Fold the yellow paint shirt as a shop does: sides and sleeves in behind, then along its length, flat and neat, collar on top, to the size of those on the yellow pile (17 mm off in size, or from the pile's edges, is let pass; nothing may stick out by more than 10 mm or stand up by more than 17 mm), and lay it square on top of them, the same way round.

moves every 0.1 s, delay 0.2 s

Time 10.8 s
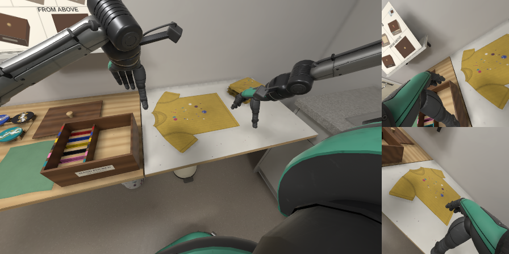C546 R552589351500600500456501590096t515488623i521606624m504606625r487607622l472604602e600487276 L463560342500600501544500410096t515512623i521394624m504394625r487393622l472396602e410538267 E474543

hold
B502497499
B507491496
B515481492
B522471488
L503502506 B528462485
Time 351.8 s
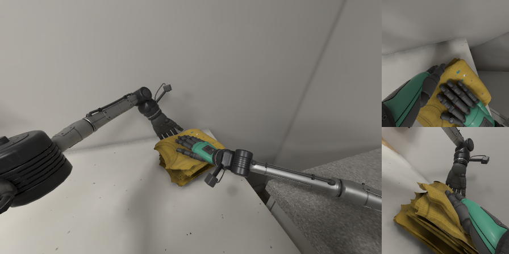C532 R501607352466588534439452563029t556604574i527644596m504653602r482645598l460621588e601561275 L491587364570550448506424435030t556396574i527356597m504346602r483355598l460377583e431546292 E498522

Ll500501502
hold
Rt499500501
hold
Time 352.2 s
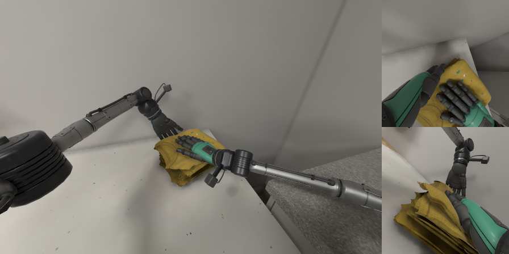C532 R501607352466587534439452563030t556604575i527644597m504654602r482645598l460621588e601561275 L491587364570550448506424435030t556396574i527356597m504346602r483355598l460377585e431546292 E498522

R499502501t500500501
R499502502
Rt499500500i500499500
R499501502t498501500i500500499
R498502502t500500499l500503496
R497502502i500500499m499500501
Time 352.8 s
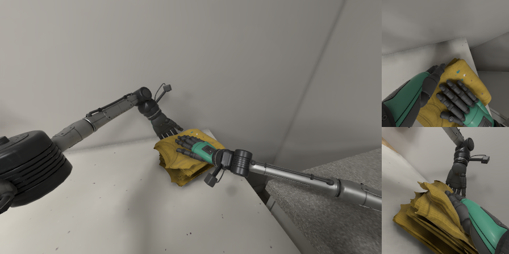C532 R500607353466587535439451563029t555604575i527642599m504654602r482645598l460621588e601561275 L491587364570550448506424435030t556396574i527356597m504346602r483355598l460377585e431546292 E498522

R497501502i500500498l500502497
R498501502i500500497
R498502502t501500500i500504493m500499501
Ri500503493
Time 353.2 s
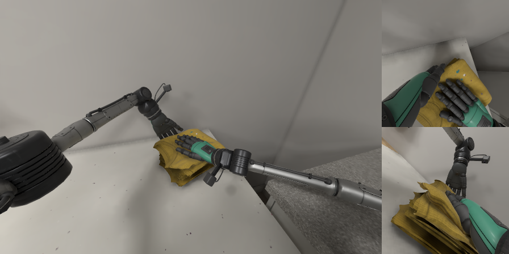C532 R500607354466587534439451563029t555604574i527642599m504654602r482645598l461621587e600561276 L491587364570550448506424435030t556396574i527356597m504346602r483355598l460377585e431546292 E498522

R498501501t501500501
R499501501i500499502l499503496
Ri500498504m501499500
Ri500498504l499503496
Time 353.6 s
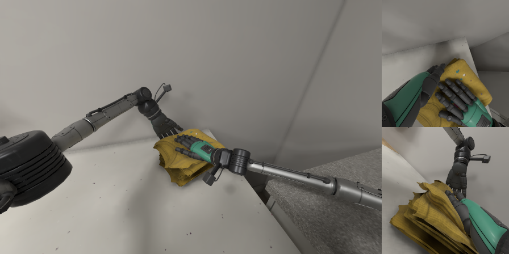C532 R499607354466587534439451563030t557604574i527645593m504654602r482645597l461621587e599561276 L491587364570550448506424435030t556396574i527356597m504346602r483355598l460377585e431546292 E498522

Ri500499503
Rt499500500i500500501l500501498
hold
Rr501500500
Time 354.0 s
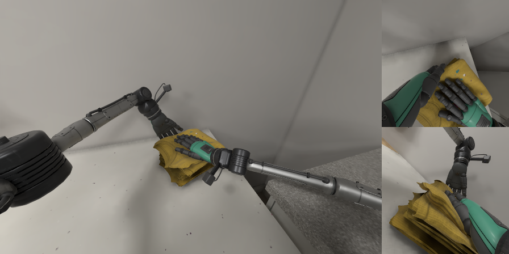C532 R499607354466587534439451563030t556604575i527644597m504653601r482645597l460623586e600561276 L491587364570550448506424435030t556396574i527356597m504346602r483355598l460377585e431546292 E498522

hold
Rm500500501
hold
R499500500
R499498500
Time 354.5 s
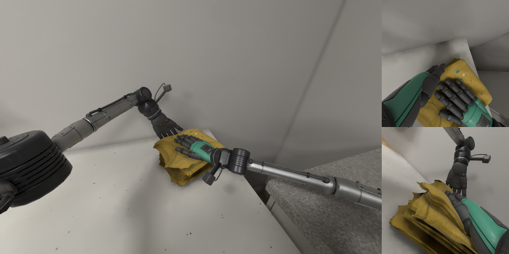C532 R499607354466587534439452563030t555604574i527643597m504654601r483645597l461622587e599561276 L491587364570550448506424435030t556396574i527356597m504346602r483355598l460377585e431546292 E498522

R500495500
R500492500r499500500
R500489500
R499488500
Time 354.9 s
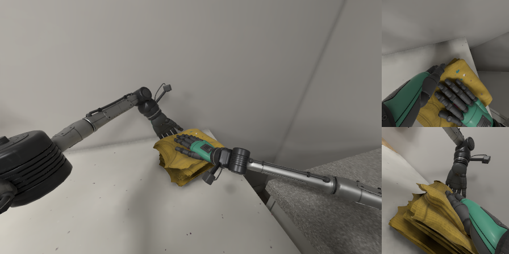C532 R499606354466588534439452563029t555604574i527643597m504653602r483645597l461622587e600560276 L491587364570550448506424435030t556396574i527356597m504346602r483355598l460377585e431546292 E498522

R500488500
R500488500
R500490500
R499492500
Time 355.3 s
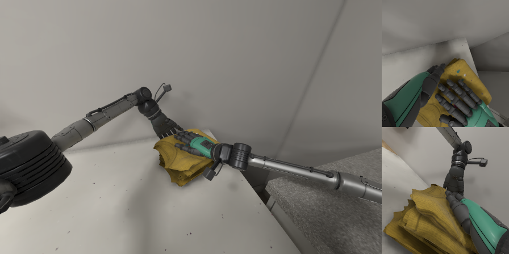C532 R499601354466588534439452563029t555604574i527643597m504653602r482645597l461622587e600557276 L491587364570550448506424435030t556396574i527356597m504346602r483355598l460377585e431546292 E498522

R500495500
hold
hold
hold
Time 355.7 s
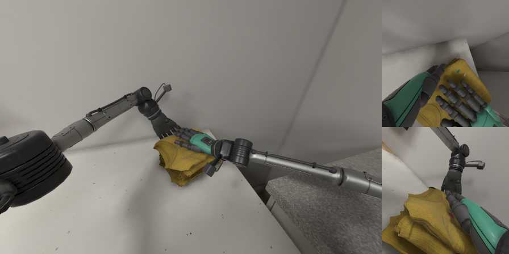C532 R499598354466588534439452563029t555604574i527643597m504653602r482645597l461622587e601556277 L491587364570550448506424435030t556396574i527356597m504346602r483355598l460377585e431546292 E498522

R502497498
R504494496500499499500l499503497
R507492494499499498500
R508491494499499498500
R509490493498499498500l500499500
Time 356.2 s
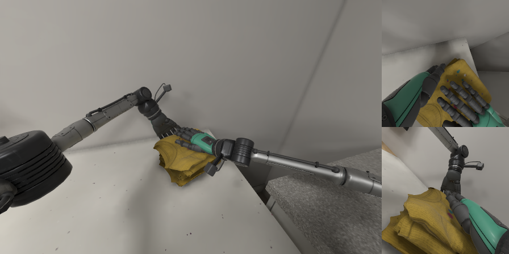C532 R500597353467588534438452563029t555604574i527643597m504653602r482645597l460623585e602554276 L491587364570550448506424435030t556396574i527356597m504346602r483355598l460377585e431546291 E498522

R510489493498499498500l500499501
R511487493498499498500
R511488492498498498500
R511487491498498498500
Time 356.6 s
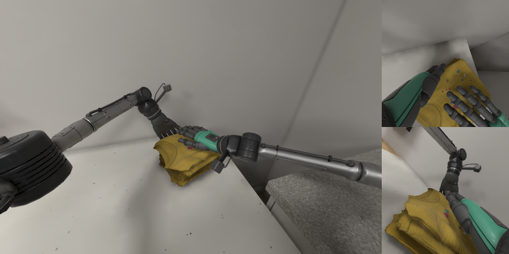C532 R504593351469590531436456563029t555604574i527643597m504653602r482645597l460623585e606548274 L491587364570550448506424435030t556396574i527356597m504346602r483355598l460377585e431546292 E498522

R511487491498499498500
R511486491498499498500
R511487492497498497500
R511488492
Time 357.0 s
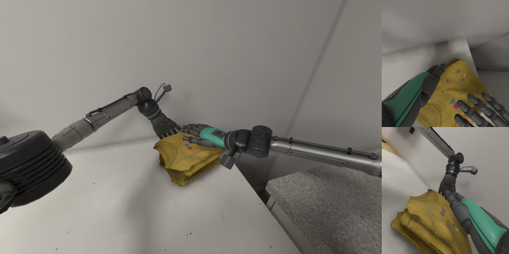C532 R509588347471591529434459563029t555604574i527643597m504653602r482645597l460623585e609543271 L491587364570550448506424435030t556396574i527356597m504346602r483355598l460377585e431546292 E498522

R510488492498499498500e506488493
R509490493498499498500
R508490494498499498500
R507492495499499498500
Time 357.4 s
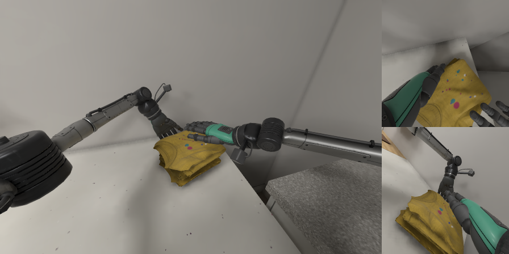C532 R514582343473593525431463563029t555604574i527643597m504653602r482645597l460623585e612538267 L491587364570550448506424435030t556396574i527356597m504346602r483355598l460377585e431546291 E498522

R506493495499499499500
R503496497
R501498499
hold
